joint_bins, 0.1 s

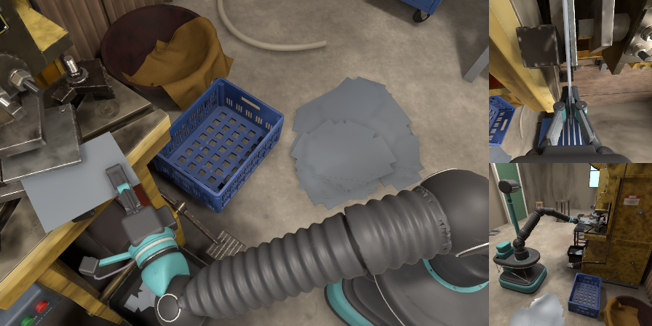R joints -50 38 80 81 -76 31, 688 403 745, 92 -39 2, -3 -2 100, 1. Torso joints 122. Camera 376 523 1332, 24 -40 -89, -81 -58 4

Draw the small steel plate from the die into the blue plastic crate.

127 130 125 129 125 127 0 128
